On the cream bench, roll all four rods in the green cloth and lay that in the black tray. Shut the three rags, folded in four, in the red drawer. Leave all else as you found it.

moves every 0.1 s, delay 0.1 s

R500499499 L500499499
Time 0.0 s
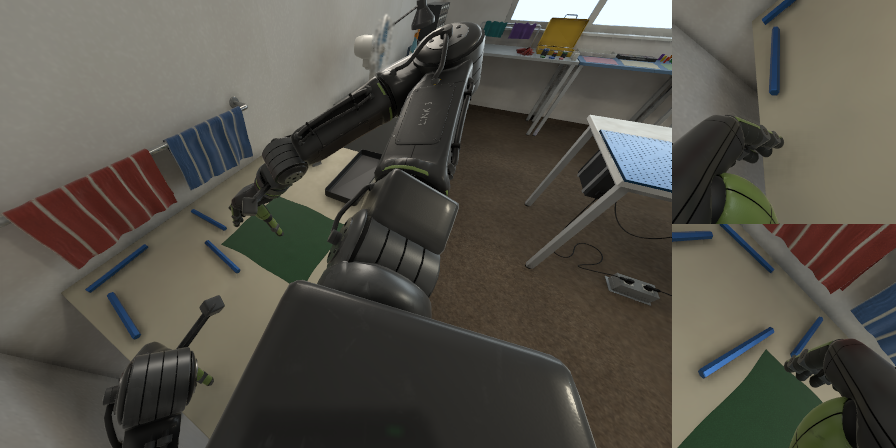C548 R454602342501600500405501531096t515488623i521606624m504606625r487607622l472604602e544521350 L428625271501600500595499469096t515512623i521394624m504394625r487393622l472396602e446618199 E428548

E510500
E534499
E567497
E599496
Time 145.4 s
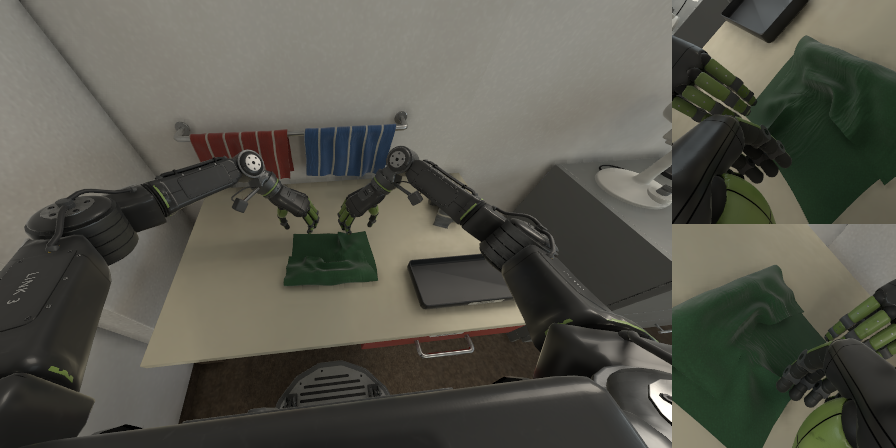C551 R519628354500600500406500465054t515512625i521581626m504581626r488582622l472584609e584584306 L474628352500600500401500517054t515487625i521419625m504419625r487418622l473416610e411563299 E494550

hold
L499499499
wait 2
R499500499500501500500
R498502499
R496505500500502501500
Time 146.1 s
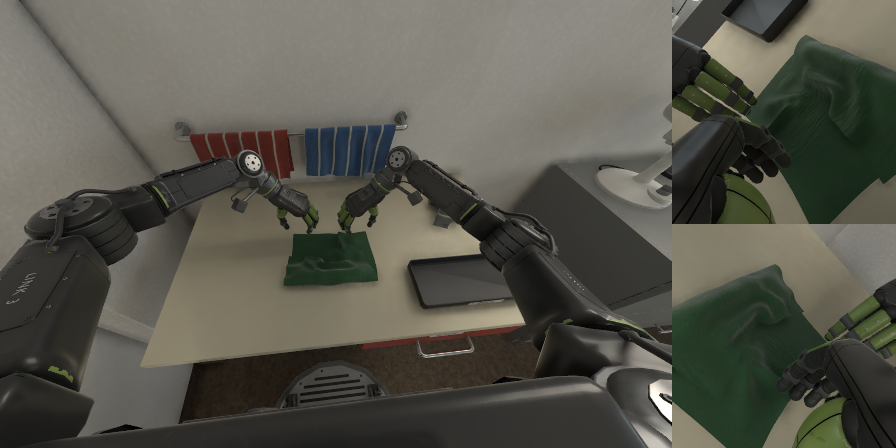C551 R519629354500600500406500466054t515512625i521581626m504581626r488582622l472584609e584584306 L474629352500600500401500516054t515487625i521419625m504419625r487418622l473416610e411563299 E494550

R495507500499503502500
R496508500499504501500
R496509500500503501500
R497510500500502501500
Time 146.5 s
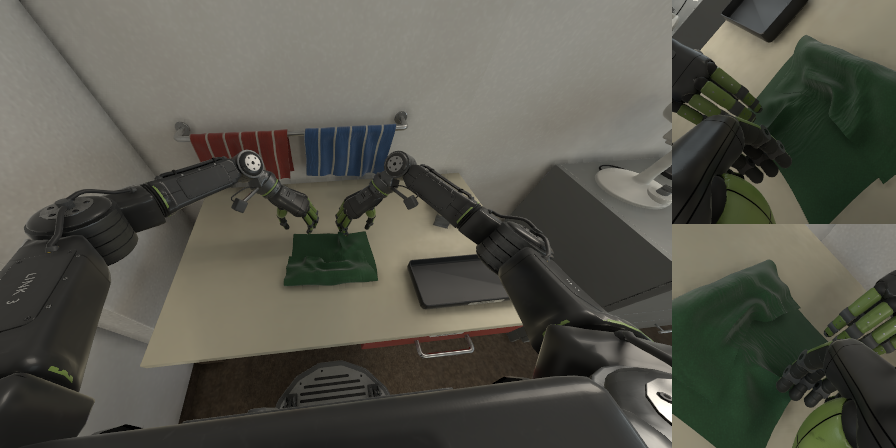C551 R517632354498600499405498470054t515512625i521581626m504581626r488582621l472584609e583585305 L474629352500600500401500516054t515487625i521419625m504419625r487418622l473416610e411563299 E494550

R499511499
R500510499
R500508499
R500506499
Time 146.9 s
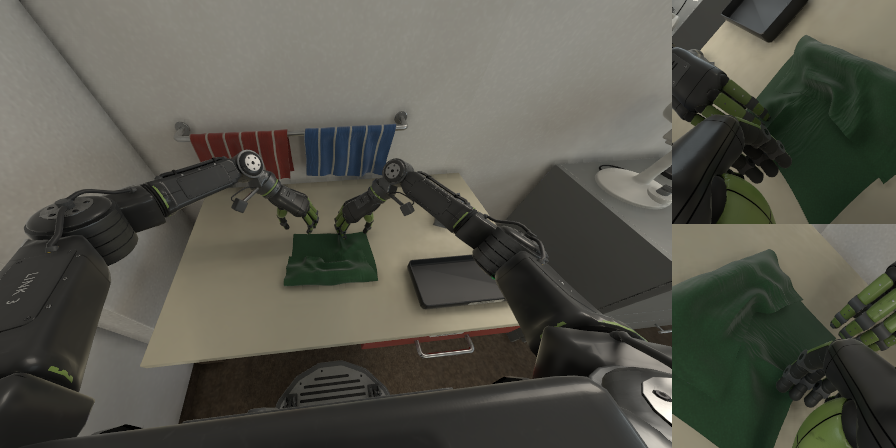C551 R516637355497600499404497471054t515512625i521581626m504581626r488582621l472584609e582588304 L474629352500600500401500516054t515487625i521419625m504419625r487418622l473416610e411563299 E494550

R499504499
hold
hold
Rt499501500
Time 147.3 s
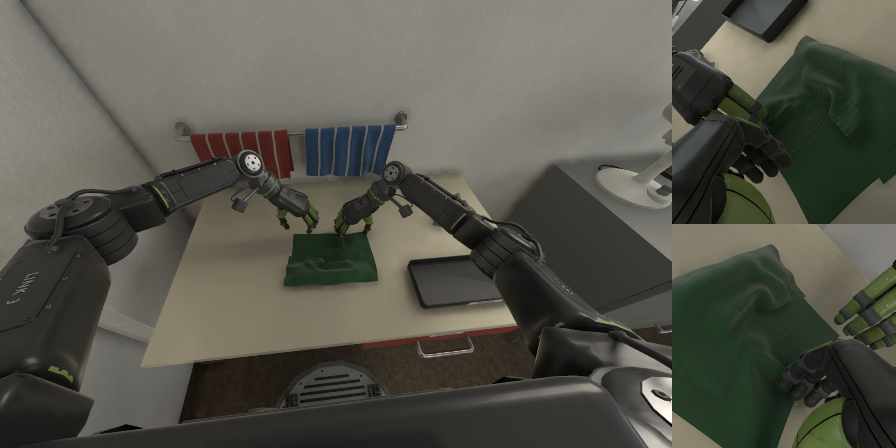C551 R516638355498600499404498472055t516511624i521581626m504581626r488582622l472584609e581588305 L474628353500600500401500516054t515487625i521419625m504419625r487418622l473416610e411563299 E494550

hold
hold
hold
Rt498502500
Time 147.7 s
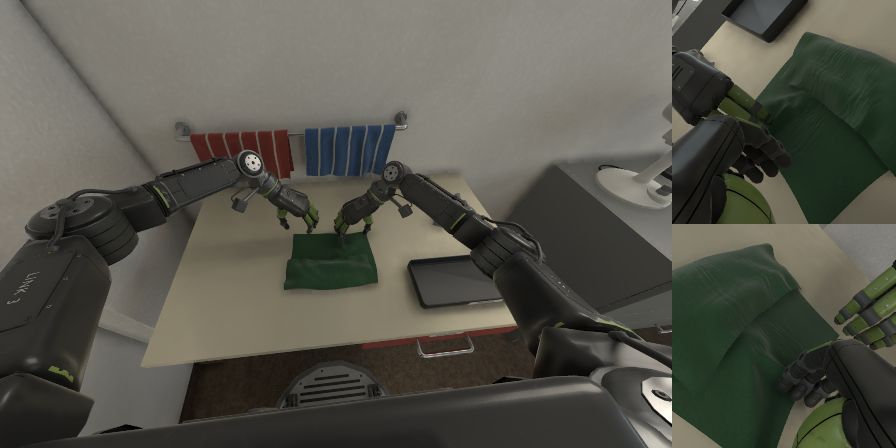C551 R516638355498600499404498472055t516511624i521581626m504582626r488582621l472584609e581588305 L474629353500600500401500516054t515487625i521419625m504419625r487418622l473416610e411563299 E494550

Rt499507500i500494500m500494500r500494500l500494500
Rt499512500i500488500m500488500r500488500l500488500
Ri500488500m500487500r500488500l500488500
Rt500512500i500494500m500494500r500495500l500495500
Rt500501500r500493500l500493500 L499499499
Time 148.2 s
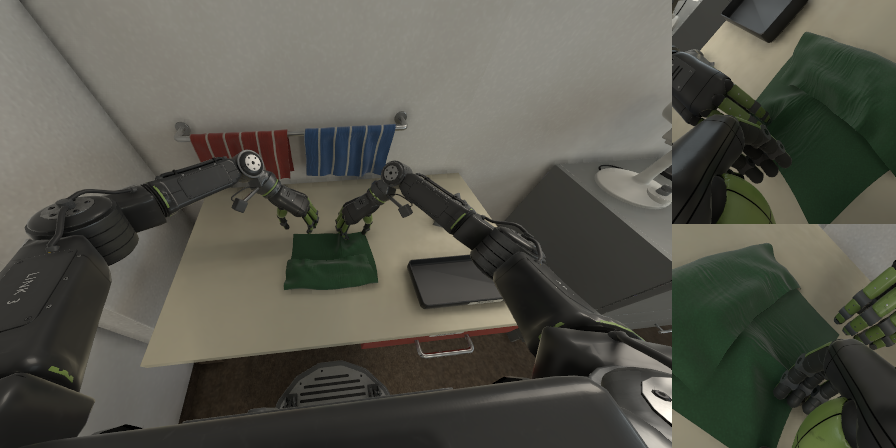C551 R516638355498600499404498472039t515517625i521571626m504572626r488572622l472574609e581588305 L474629353500600500401500516054t515487625i521419625m504419625r487418622l473416610e411563299 E494550

Rt501507499i500495499m500498499r500493500l500493500
Rt501514497i500491498m500495498r500492500l500493500
Rt501518496i500489497m500494498
R499502498t501516496i500492498m500495499r500497500l501497500
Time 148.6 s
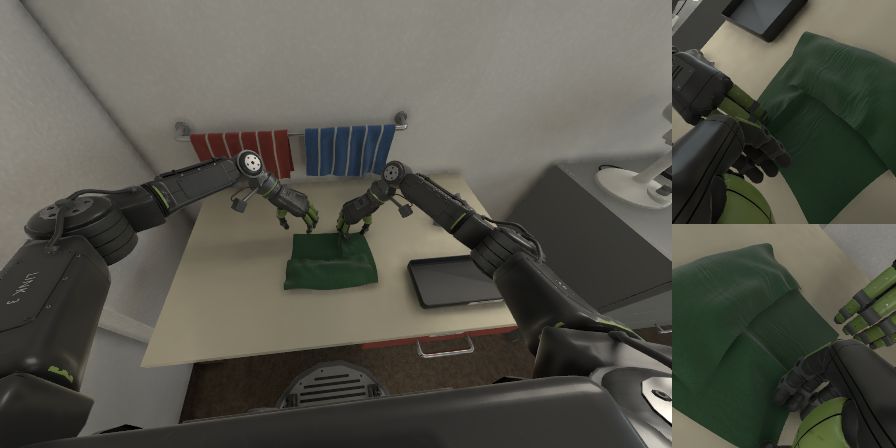C551 R516638355498600499404498471028t515523624i521565625m504568625r488564622l472566609e581588305 L474629353500600500401500516054t515487625i521419625m504419625r487418622l473416610e411563299 E494550

Ri500495499m500496500r500497500l501497500
R499500498t500501500r500497500l500496500
Rt500496502i500500501r500497500
R500500498t499494503m500499501r500497500l500497500
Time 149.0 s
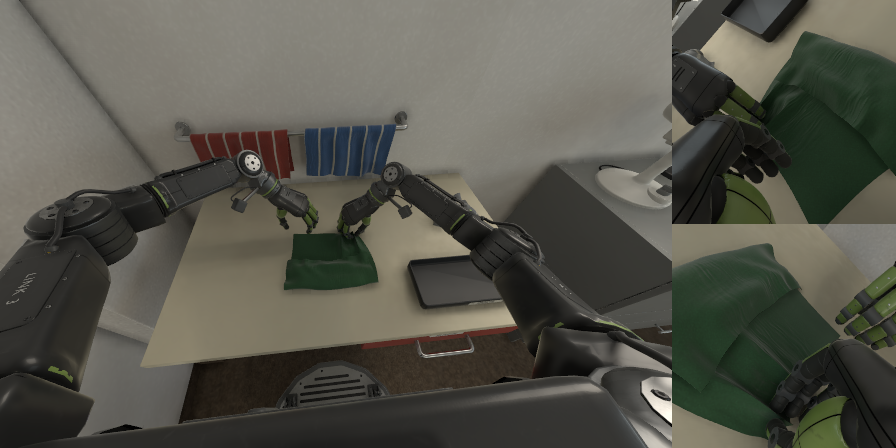C551 R516639355497600499404497471007t516537621i521557623m504562624r488560622l472562609e581588304 L474629352500600500401500516054t515487625i521419625m504419625r487418622l473416610e411563299 E494550

R499500498t499494502i500502501r500497500l500497500
Ri500501501m500499501r500497500l500497500
R500500499m500499501r500497500l500497500
R500500499t500495502
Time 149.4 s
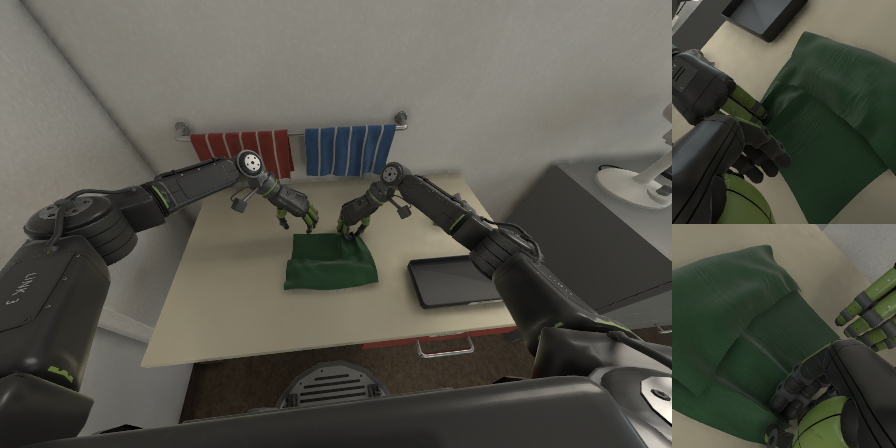C551 R515639355497600499404497471010t515534622i521558624m504560625r488556622l472558609e581589304 L474628353500600500401500516054t515487625i521419625m504419625r487418622l473416610e411563299 E494550

hold
R500501499r500499500
Rl500499500
Ri500499501m500499500r500499500
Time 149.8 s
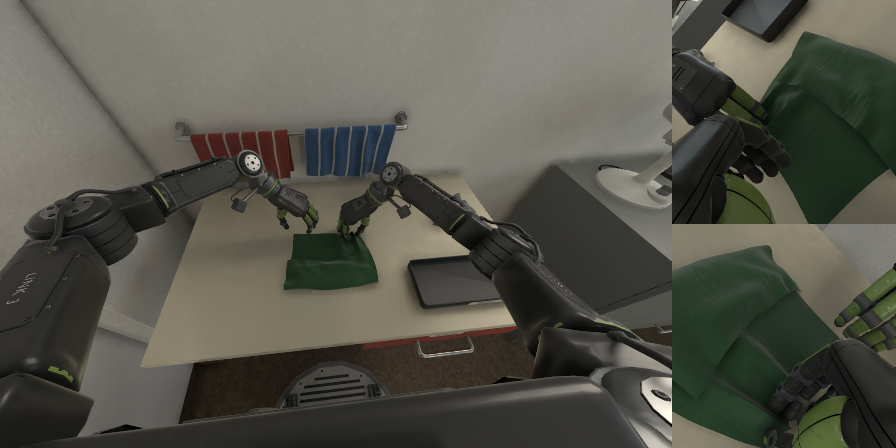C551 R515638355497600499404497471011t516533623i521558625m504560625r488554622l472557609e581589304 L474628353500600500401500516054t515487625i521419625m504419625r487418622l473416610e411563299 E494550

Rt500499501
Rt500505499i500495499m500497499r500499500l500499500
R501501499t501513496i500491497m500495498r500498500l500498500
Rt502519494i499488496m500493498
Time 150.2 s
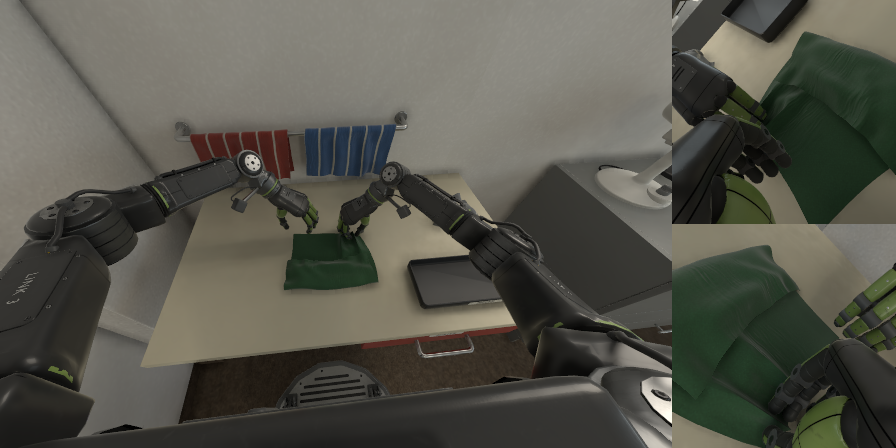C551 R515638355498600499404497471008t516534623i521556625m504558625r488553622l472555609e581588305 L474629353500600500401500516054t515487625i521419625m504419625r487418622l473416610e411563299 E494550

hold
Rt501513495m500496499r500499500l501499500
Rt501514495i500491497m500496499r500498500l500498500
Rt502515494i500490496r500497500l500497500 L500499499
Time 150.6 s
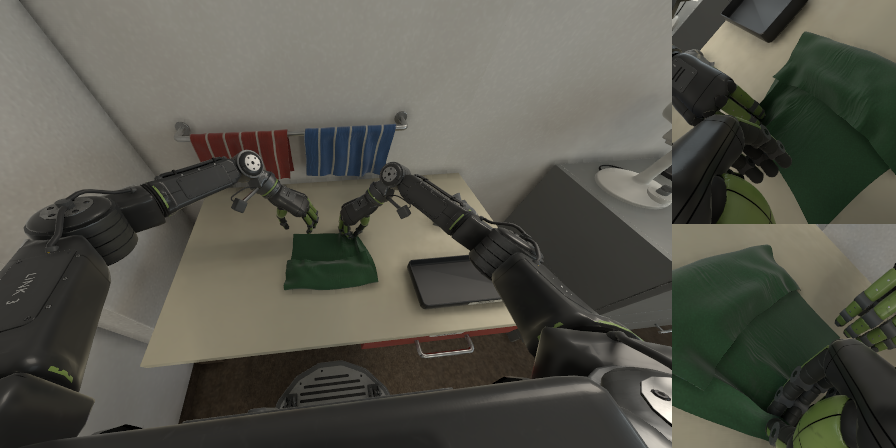C551 R515639355497600499404497471000t516539622i520553624m504553624r488552622l472554609e581589304 L474629352500600500401500516054t515487625i521419625m504419625r487418622l473416610e411563299 E494550

hold
Rt501516494i499489496m500496499r500498500
hold
R501499499l500499500
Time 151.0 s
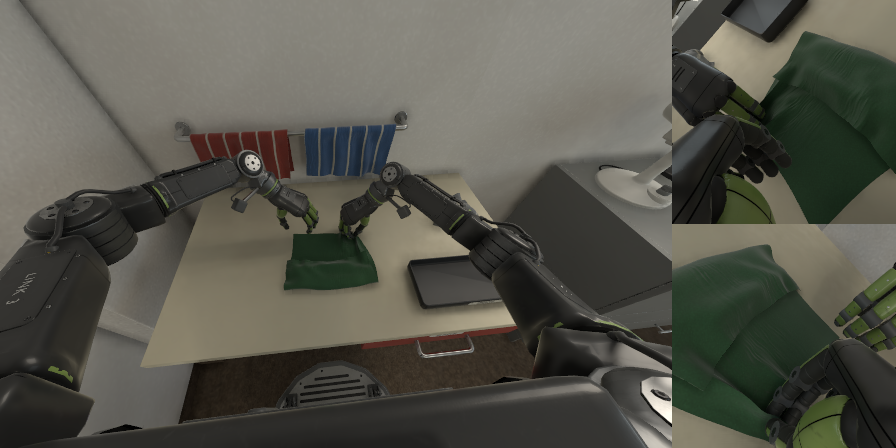C551 R515639355497600499404497471000t516539623i521552625m504551624r488549622l472551609e581589304 L474629352500600500401500516054t515487625i521419625m504419625r487418622l473416610e411563299 E494550

Ri499489496r500499500l500498500
Rt502517494i499488496m501496499
Rt502517493m501496498r500499500
Rt502518493
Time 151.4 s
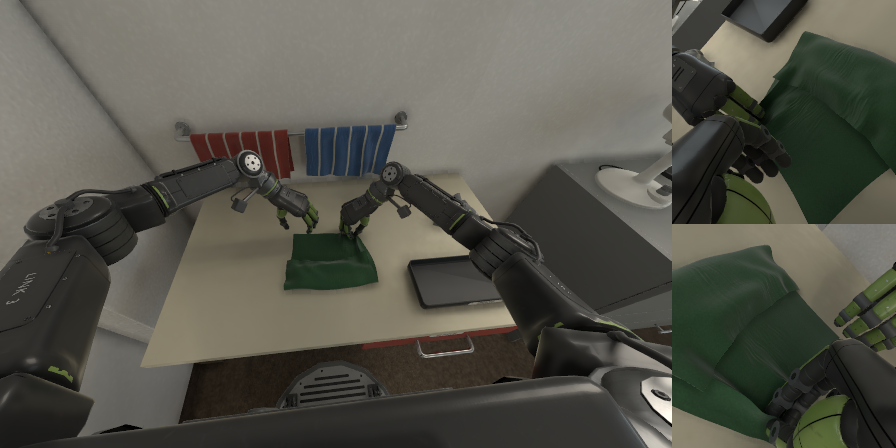C551 R515638355497600499404497471000t516539623i522552625m504551624r488548622l472549609e581588304 L474629352500600500401500516054t515487625i521419625m504419625r487418622l473416610e411563299 E494550

Ri498488495m500495498
hold
R502496499
R503492499501501499500t502519493i499487495
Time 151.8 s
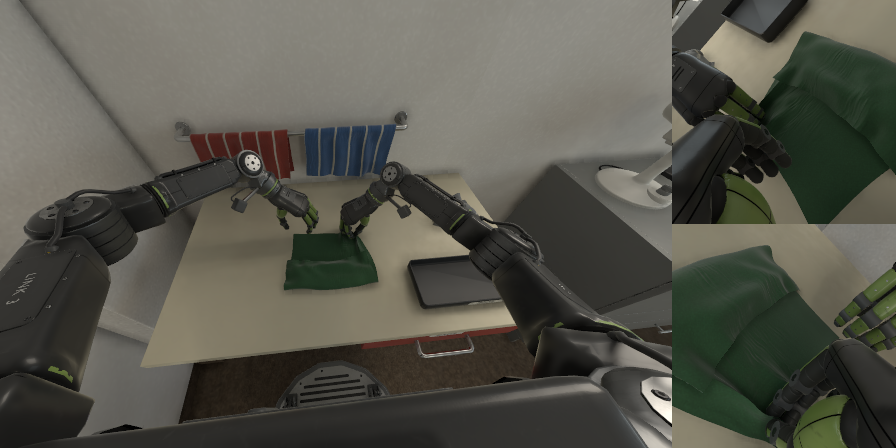C551 R515638354497600499404497471000t515539623i520552625m504550624r488547622l472549609e581588304 L474629352500600500401500516054t515487625i521419625m504419625r487418622l473416610e411563299 E494550

R505490499501503499500
R506492499501503498500
R504495499500502498500m500495498
Rt502519492i499486494
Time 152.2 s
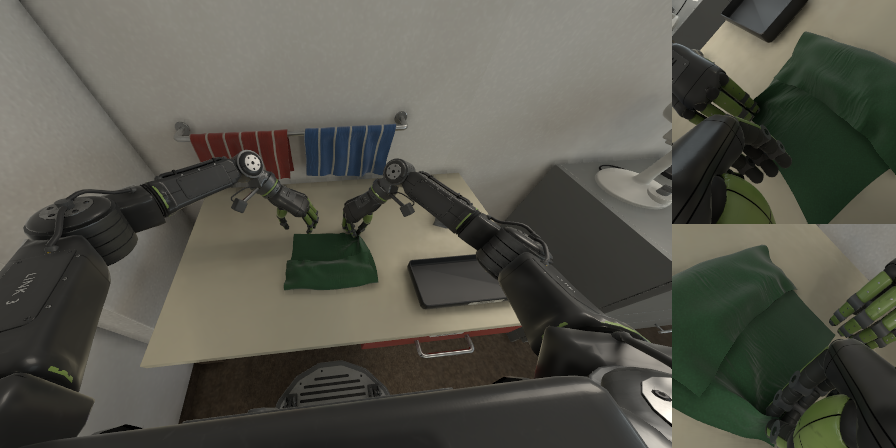C551 R517635354500600500403500475000t515539624i521552626m504550625r488547622l472549609e583588304 L474629352500600500401500516054t515487625i521419625m504419625r487418622l473416610e411563299 E494550

R500499499
Rt502520492
Rm501495497
L502500499
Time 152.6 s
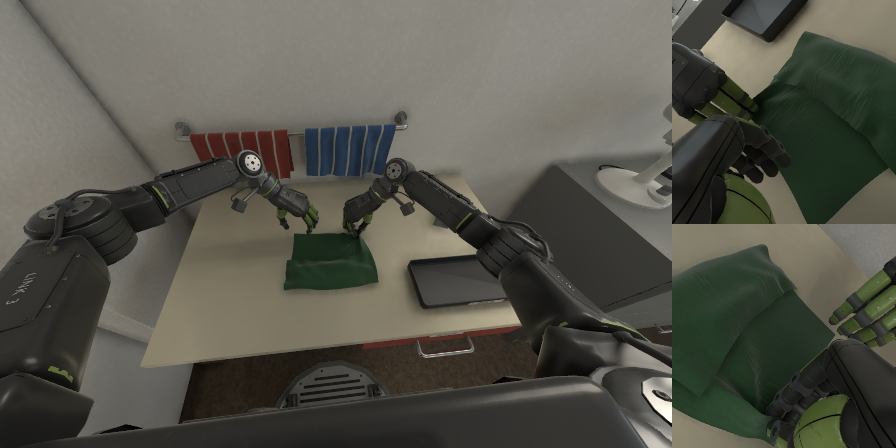C551 R518635354500600499403500475000t515539624i520552626m503550625r488547622l472549609e584587304 L474629352500600500401500516054t515487625i521419625m504419625r487418622l473416610e411563299 E494550

L503501499500499500500
L505502499500498499500
L506503499500498499500
L508505500500498499500
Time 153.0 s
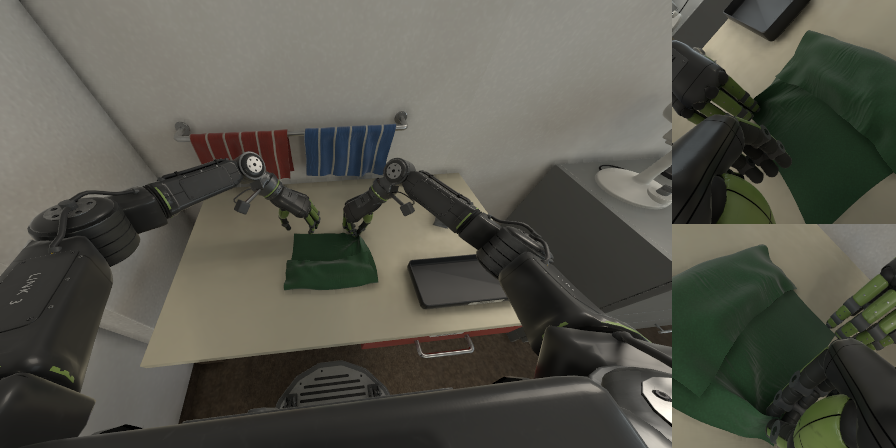C551 R518635354500600499403500475000t515539624i520552626m504550625r488547622l472549609e584587304 L476630352501600500401501515054t515487625i521419625m504419625r487418622l473416610e411563299 E494550

L508506500500497499500
L507507499
L506508499500498499500
L503510500
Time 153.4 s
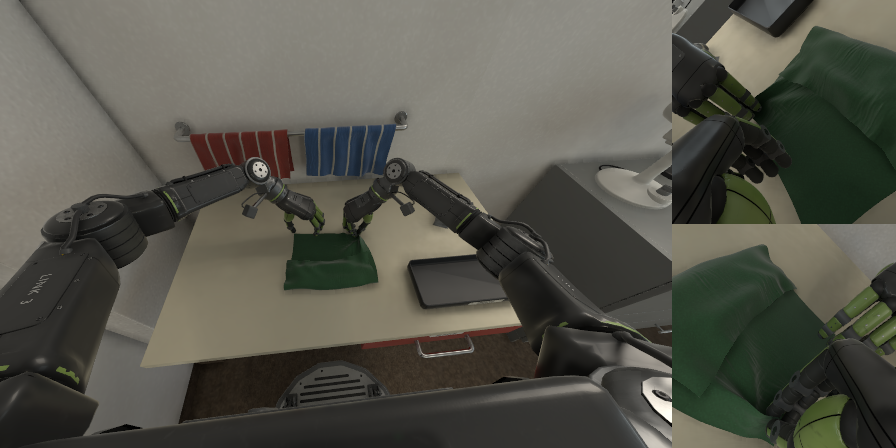C551 R518635354500600499403500475000t515539624i520552626m504550625r488547622l472549609e584587304 L479633353502600500401502511054t515487625i521419625m504419625r487418622l473416610e413565299 E494550

L501510500
L501509499
L500508499
L500505499
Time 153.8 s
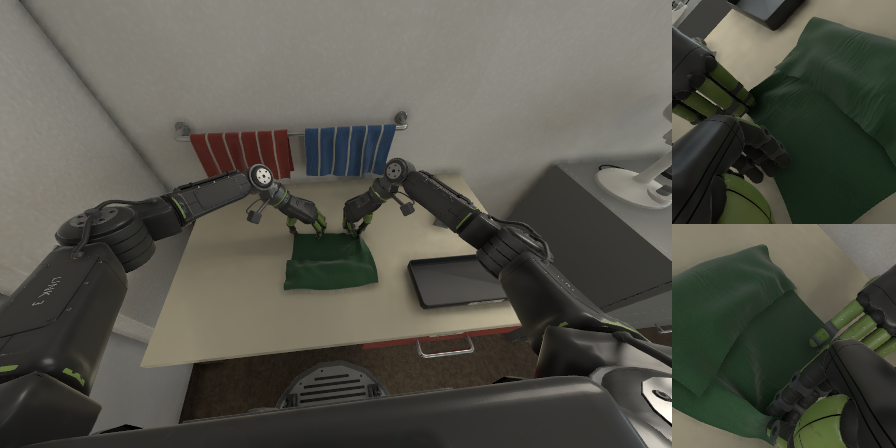C551 R518635354500600499403500475000t515539624i520552626m504550625r488547622l472549609e584587304 L480638353502600499401502510054t515487625i521419625m504419625r487418622l473416610e415568299 E494550

L500503499
hold
hold
Lt500494500i500506500m500506500r500506500l500504499
R500499499 Lt500487500i500512500m500512500r500512500l500510499
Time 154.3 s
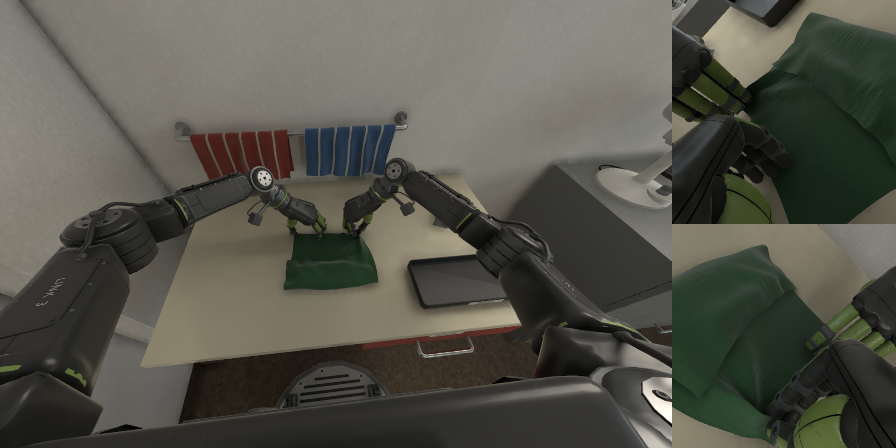C551 R518635354500600499403500475000t515539624i520552626m504550625r488547622l472549609e584587304 L480639353502600500401502510054t515488625i521419625m504419625r487418622l473417610e415570299 E494550

Li500512500m500512500r500512500l500510500
L501501498t500498500i500501500m500501500r500506500
Lt501491498i500504499m500502499r500506500l500507500
Lt500498499i500501500m500501500r500506500l500507500
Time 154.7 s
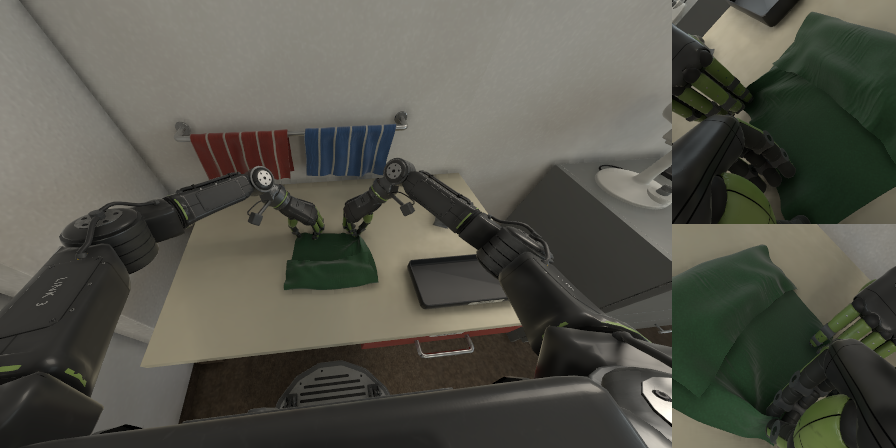C551 R518635354500600499403500475000t515539624i520552626m504550625r488547622l472549609e584587304 L480639353502600500401502510036t515479625i521429625m504428625r487430622l473427609e415569299 E494550

Lt501489498i500507499m500505499
Lt501484496i500509498m500505499
Lt500499500i499500500m501500500
Lt500496499i500502500m500502500r500501500l500502500
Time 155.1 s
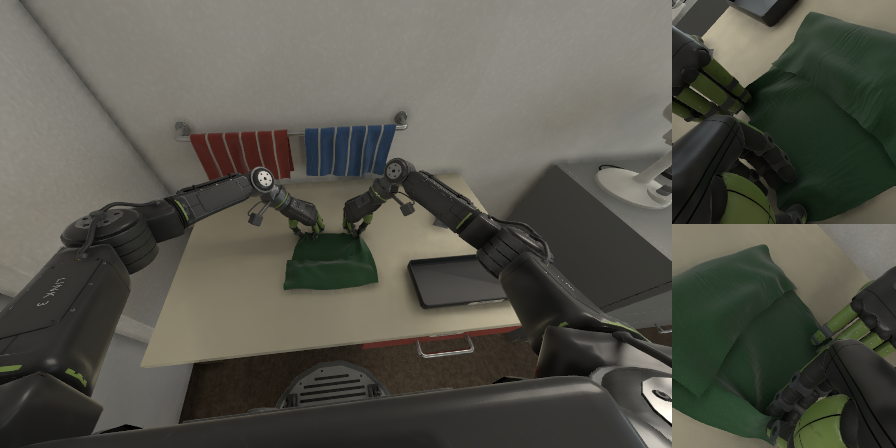C551 R518635354500600499403500475000t515539624i520552626m504550625r488547622l472549609e584587304 L480639353502600500401502511017t516466622i521437624m504433624r487436622l473433609e415570299 E494550

Lt500494499i500504500m500503500r500502500
Lt501492498i500505499
L500499499t500496500r500502500l500502500
L501499499t500502501m500502500r500503500l500503500
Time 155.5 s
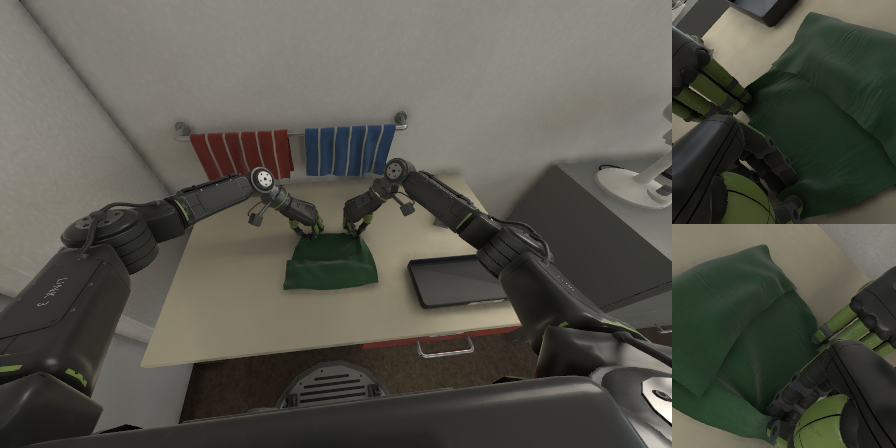C551 R518635354500600499403500475000t515539624i520552626m504550625r488547622l472549609e584587304 L480639353502600500401502511009t516462621i521440624m504436624r487437622l473435609e415570299 E494550

Lt499505502i500498501m500501501
L501498499t500505502r500503500l500502500
Ll500502500
L501499499t500503501r500502500
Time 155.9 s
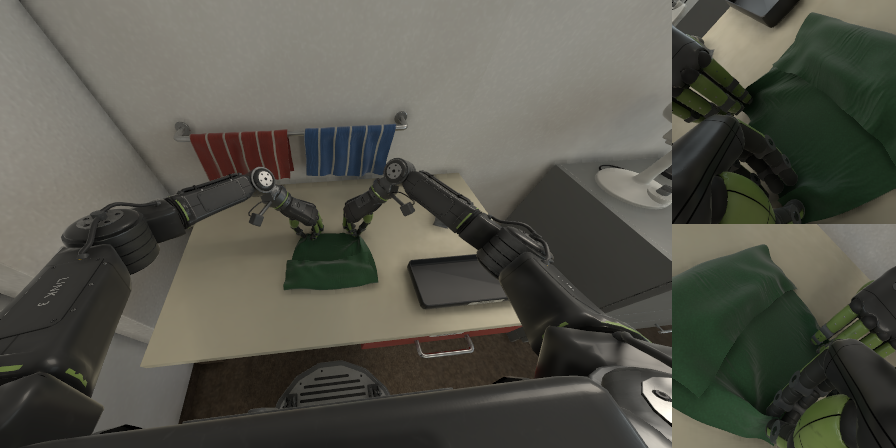C551 R518635354500600499403500475000t515539624i520552626m504550625r488547622l472549609e584587304 L480639353502600500401502510014t515466623i521438624m504437625r487440622l473438609e415570299 E494550

Li500500501l500502500
hold
hold
Lt500496499i500503499m500502499r500501500
Lt501489497i500506498m500504499
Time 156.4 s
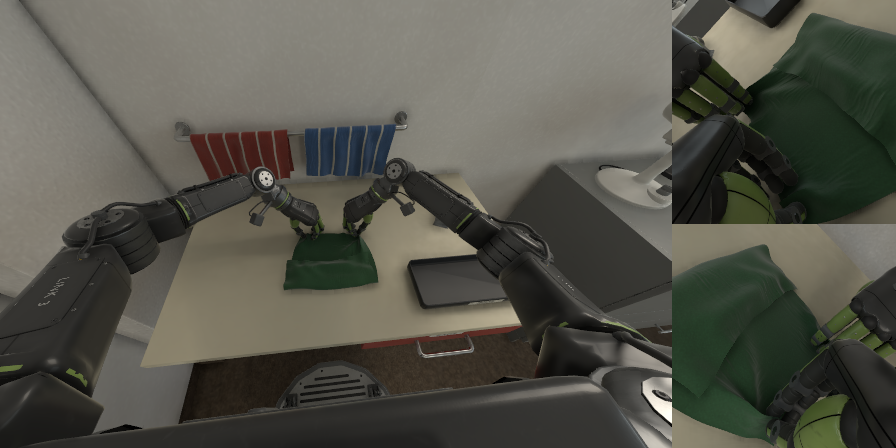C551 R518635354500600499403500475000t515539624i520552626m504550625r488547622l472549609e584587304 L481639353502600500401502511015t516468624i521438625m504437625r487442622l472441609e416570299 E494550

Lt501482494i500510497m500506498
Lt501484494l500501500
Li500506498m500504499r500501500
L500498498t501490496r500502500l500502500
Li499507497m500503499
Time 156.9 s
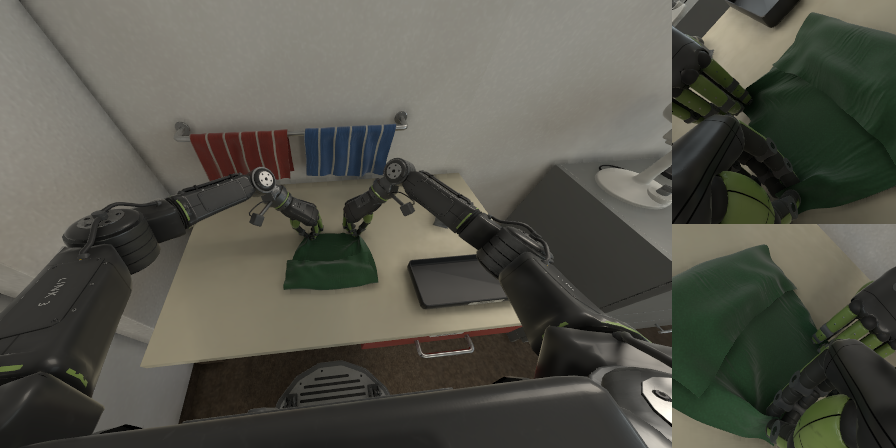C551 R518635354500600499403500475000t515539624i520552626m504550625r488547622l472549609e584587304 L481639353502600500401502511000t516457621i521443624m504442624r487443622l472441609e416570299 E494550

Lt501490496i499508497m500503499r500502500l500502500
hold
L500498499
Lt501489496m500503499
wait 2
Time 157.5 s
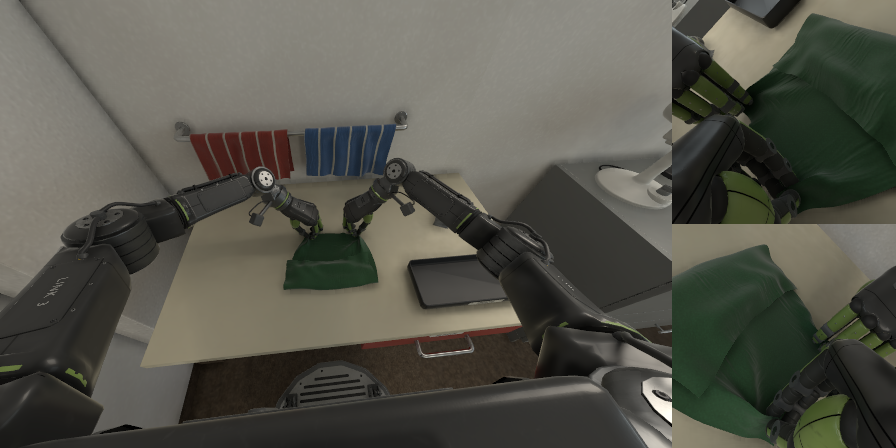C551 R518635354500600499403500475000t515539624i520552626m504550625r488547622l472549609e584587304 L481639353502600500401502511000t516457621i521443624m504443624r487446622l472444609e415570299 E494550

Li500510497m501504499r500501500l500501500
hold
Lt501489496
Lm500504499r500501500l500501500
L500498499t501488495
L500497499t501487495i499511496m500505498r500501500l500501500
L499495499r500501500
L498494499
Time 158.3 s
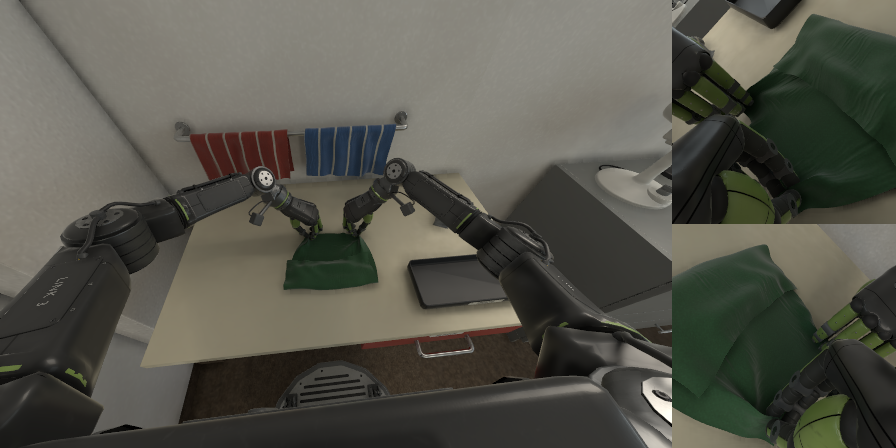C551 R518635354500600499403500475000t515539624i520552626m504550625r488547622l472549609e584587304 L481638353502600500401502511000t516457622i521443625m504444625r487447622l472445609e415569299 E494550

L497494498500499500500m500505498r500501500l500501500
L496494497
L495494497500498501500
L495495497
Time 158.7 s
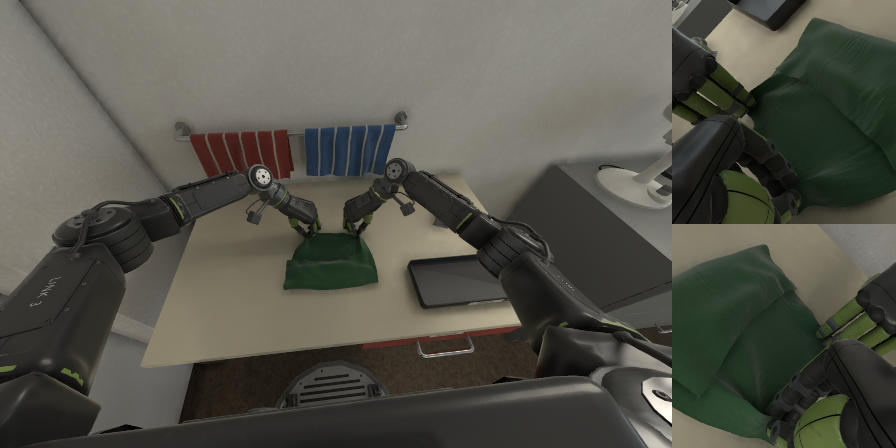C551 R518635354500600499403500475000t515539624i520552626m504550625r488547622l472549609e584587304 L479636352502600500400502510000t516457622i521443625m504444625r487448622l472446609e414568299 E494550

L496497497500498501500
L497498497
L497498498500499501500
hold
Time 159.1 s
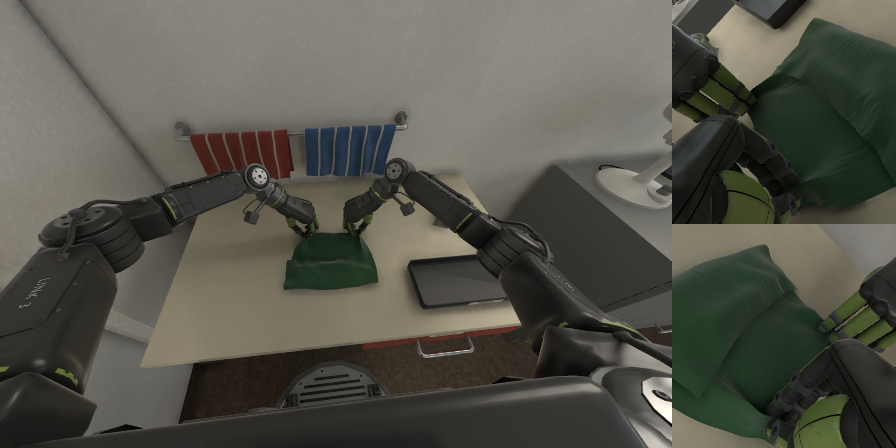C551 R518635354500600499403500475000t515539624i520552626m504550625r488547622l472549609e584587304 L478635351501600500400501507000t516457622i521443625m504444625r487448622l472446609e411567298 E494550

Li499512496
hold
Lt501486494
Lm500505498r500501500l501501500
hold
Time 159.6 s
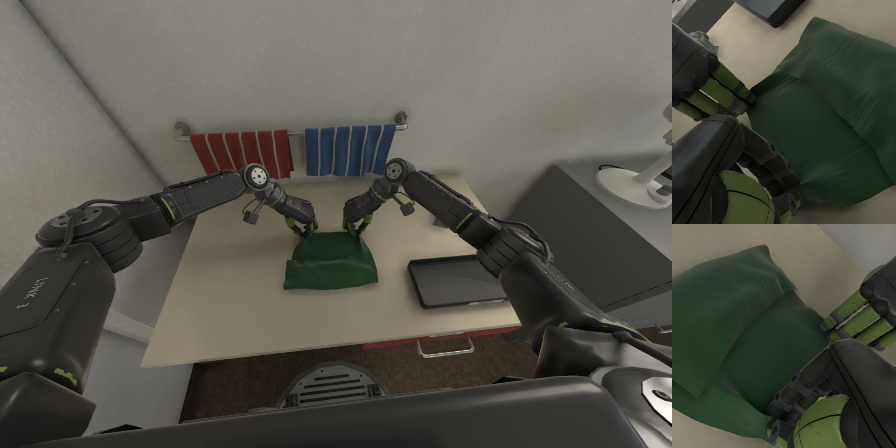C551 R518635354500600499403500475000t515539624i520552626m504550625r488547622l472549609e584587304 L477635351500600499400500507000t516457622i521443625m504444625r487448622l472446609e411567298 E494550

R500498499501500500500 L500498498501500500500
R501496498501501500500 L500496497m501505498e498495500
R501493496502501500500 L499493496502499500500
R501491494503501501500 L499491494503498500500
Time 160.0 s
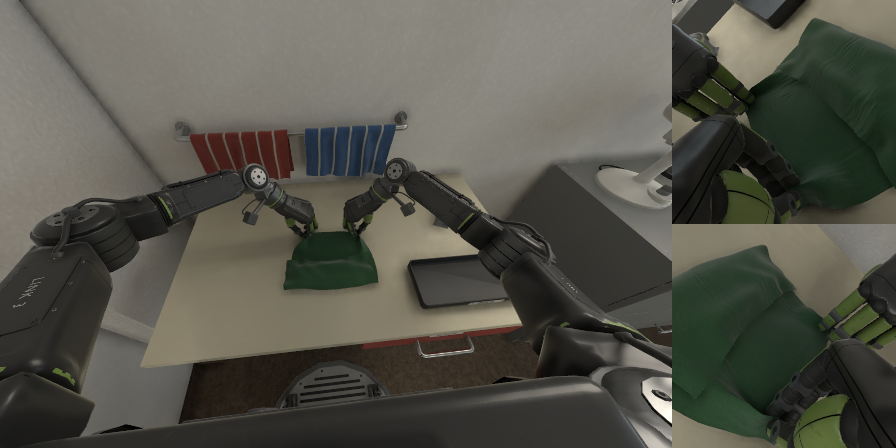C551 R518634354500600500403500476000t515539624i520552626m504550625r488547622l472549609e584587303 L477634351500600501400500506000t516457622i521443625m504444625r487449622l473447609e410566297 E494550

R501489492503502501500 L499490492504498500500
R501488491504503501500 L500488490504498500500
R501488489504503501500 L500487489504497500500
R501488489504502501500 L500488488504497500500
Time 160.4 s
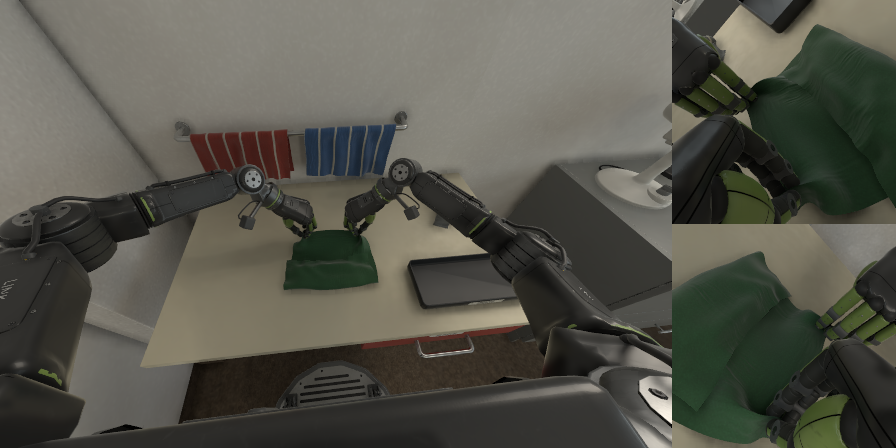C551 R518630351499600506402500479000t515539624i520552626m504550625r488547622l472549609e590587301 L477630348500600506400500503000t516457622i521443625m504444625r487449622l473447609e405562295 E494550

R501488489504502501500 L500489488504497500500
R501489488505503501500 L501489488505497500500
R501491487505503501500 L501490487505498500500
R501491487504503501500 L501491486504498500500e491490494
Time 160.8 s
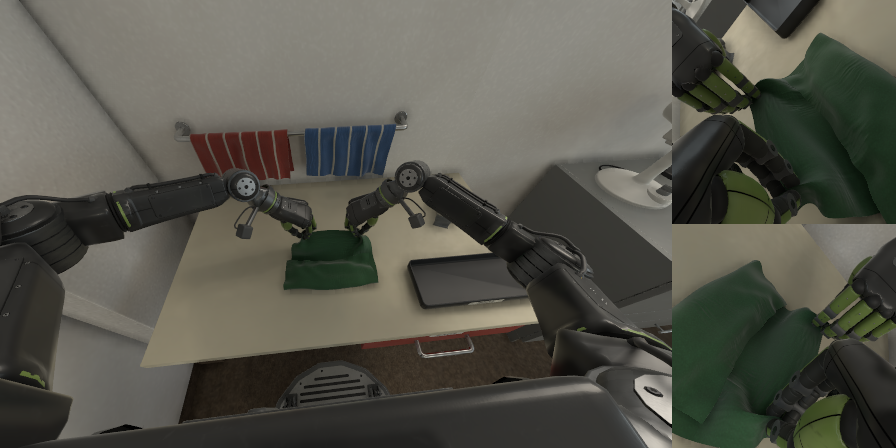C551 R518626347498599513401500483000t515539624i520552626m504550625r488547622l472549609e596587297 L478625343500599513400500499000t516457622i521443625m504444625r487449622l473447609e399558292 E494550

R502491486504503500500 L501492486504497500500e491488494
R502492486505502500500 L501492486505497500500
R501493485505502501500 L501493485505498500500
R501493485505502501500 L501493485505498500500
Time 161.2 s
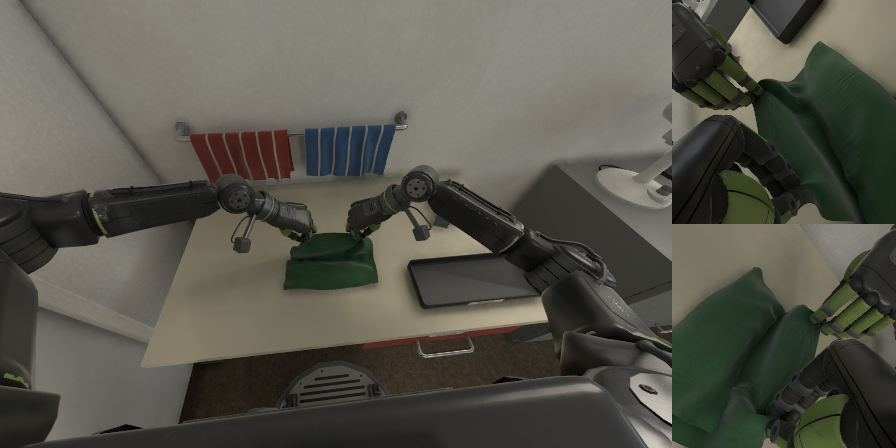C551 R519622341498598520401500487000t515539624i520552626m504550625r488547622l472549609e601587293 L478622338499598520400500495000t516457622i521443625m504444625r487449622l473447609e395554289 E494550

R501494485505502501500e512496492 L501494484505498500500
R502495485505502501500 L501495485505499500500
R502495484505501500500 L501496484505499501500
R501496484505501500500 L501496484505499501500
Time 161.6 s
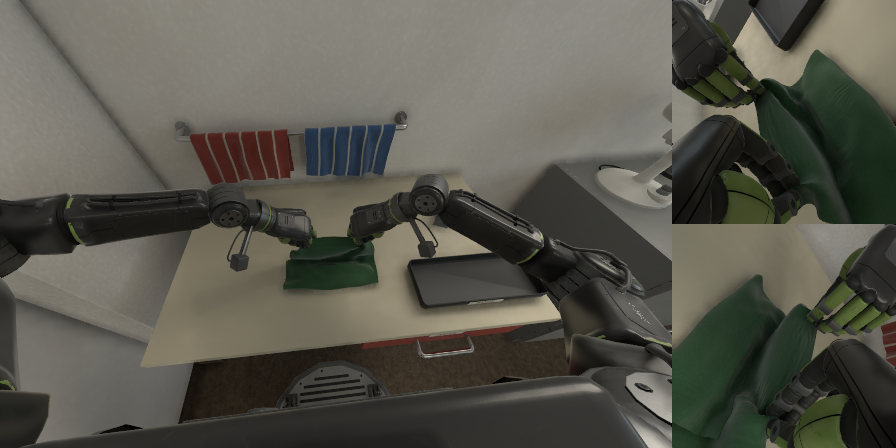C551 R519620335497596528401500490000t515539624i520552626m504550625r488547622l472549609e607585289 L478620332498596528400500492000t516457622i521443625m504444625r487449622l473447609e391551286 E494550

R501497485505501501500 L501497484505499501500
R502498485504501501500 L501498484504499500500
R502499484504500500500 L501499484504499500500
R501500484504500500500 L501500484504500501500
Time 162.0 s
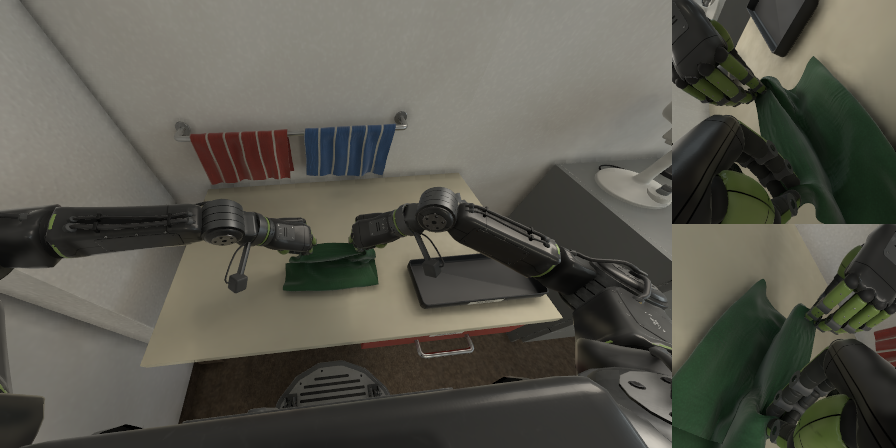C551 R520619329496594535400500491000t515540624i520552626m504550625r488547622l472549609e611585285 L479619326497594535400500491000t516457622i521443625m504444625r487449622l473447609e388552283 E494550

R501501485504500500500 L501501485504500501500
R501501487503500500500 L501501487503500500500
R501501489502500500500 L501501489502500500500e498504497
R501500492502500500500 L500501492502500500500e499502498
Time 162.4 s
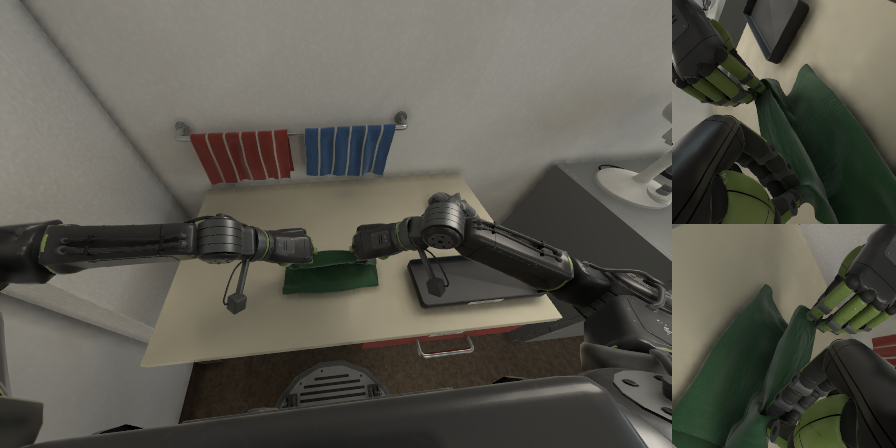C551 R520620324496592540400500491000t515540624i520552626m504550625r488547622l472549609e614585281 L480619320497592539400500491000t516457622i521443625m504444625r487449622l473447609e386555281 E494550

R501500495 L500500495
L500500497
hold
hold
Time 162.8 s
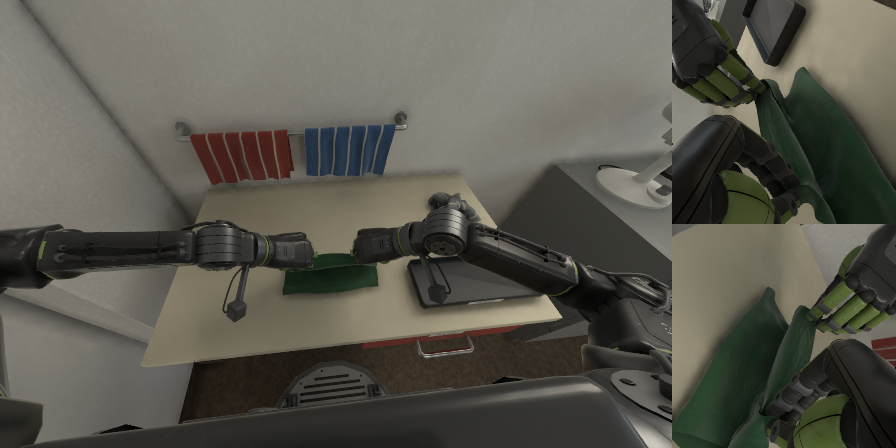C551 R521620322496591541400500491000t515540624i520552626m504550625r488547622l472549609e615585280 L480620318497591541400500491000t516457622i521443625m504444625r487449622l473447609e386556280 E494550

hold
R500499497 L500499497
R500500495501500500500 L500500495501500501500
R501501493502500500500 L500502493502500501500
R501502490502500500500 L500503491502500500500
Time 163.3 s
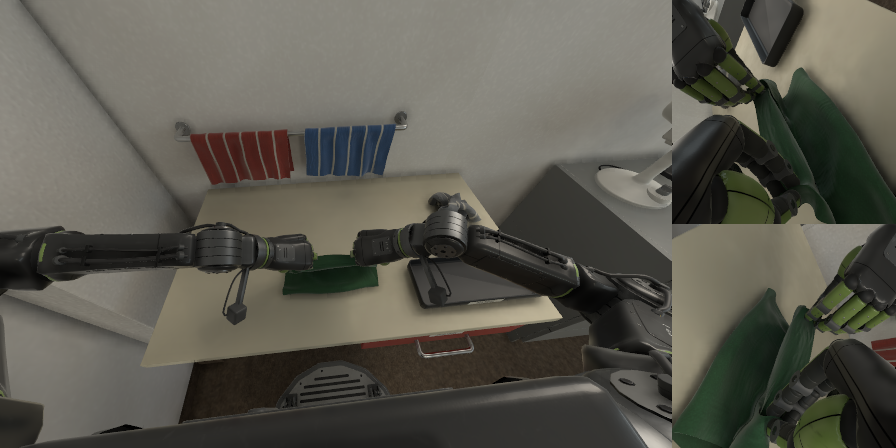C551 R521620321496591542400500491000t515540624i520552626m504550625r488547622l472549609e615585279 L480620317496591542400500491000t516457622i521443625m504444625r487449622l473447609e386556280 E494550

R501504489502500500500 L500503489502500500500
R501505488502500500500 L501504488503500500500
R501505488502500500500 L501505487
R501505488502500500500 L501505487502500501500
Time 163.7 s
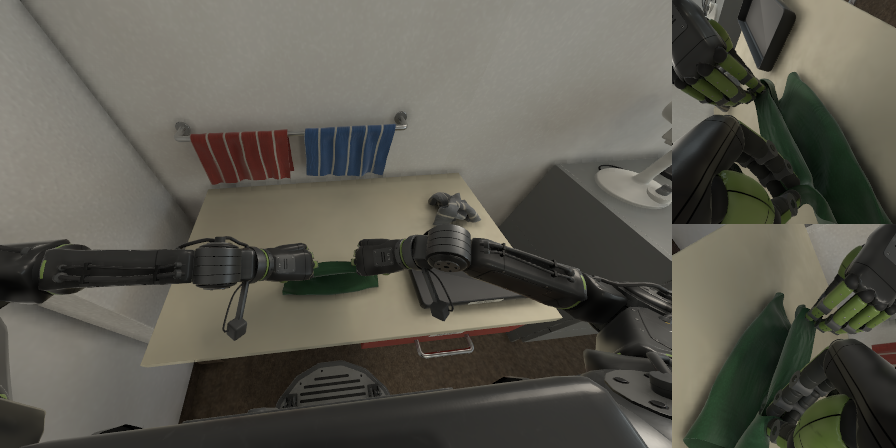C551 R521622317496589545400500491000t515540624i520552626m504550625r488547622l472549609e617586276 L480622313496589545400500491000t516457622i521443625m504444625r487449622l473447609e385560279 E494550

R502505488502500500500 L500505488502500501500
R501505488502500501500 L501505488502500500500
R501505488502500501500 L500505489502500500500
R501505488502500500500 L500506489
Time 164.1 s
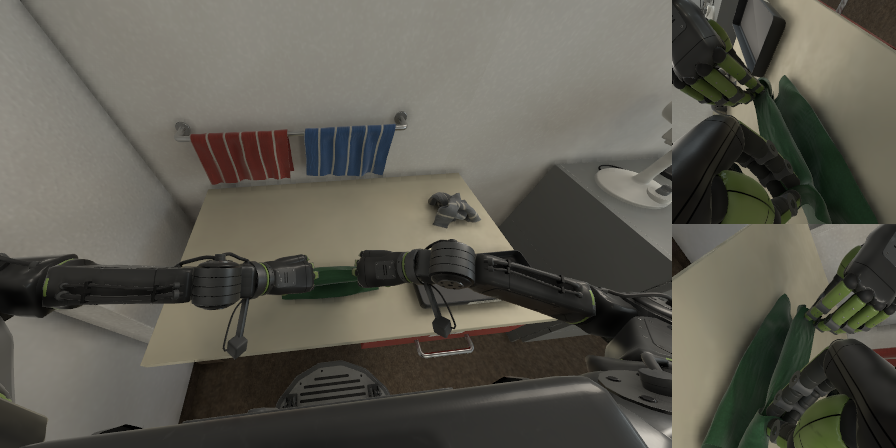C551 R521625312495588547400500491000t515540624i520552626m504550625r488547622l472549609e618586272 L481625308496588547400500491000t516457622i521443625m504444625r487449622l473447609e385565277 E494550

R501506489 L501507488501500500500
R501506489501500500500 L501507488
R501506489501500500500 L500506489502500500500
R501507489501500500500 L500506489
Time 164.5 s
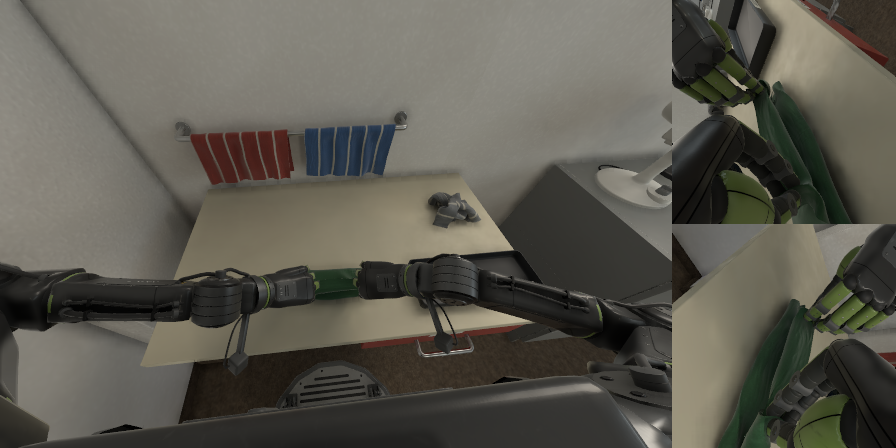C551 R522628307495587549400500491000t515540624i520553626m504550625r488547622l472549609e620587268 L481628304496587549400500491000t516457622i521443625m504444625r487449622l473447609e385569275 E494550

R501507490502500500500 L500507489501500501500
R501507490 L501507490501500501500
R501507490501500500500 L501508490502500500500
R501507490502500500500 L501508490502500500500
